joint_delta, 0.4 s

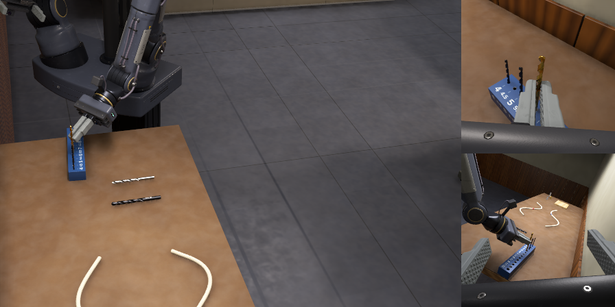R joints -14 -17 -11 141 85 50 30, 320 -50 310, 44 89 -7, 83 -38 40, 110. L joints 7 22 -12 136 -20 -44 171, 493 260 91, 90 -8 -43, -9 -100 0, 5. Torso joints 487. Camera 1645 1285 1158, -73 -34 -59, -47 88 7

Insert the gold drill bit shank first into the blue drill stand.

L503505501503500492498495
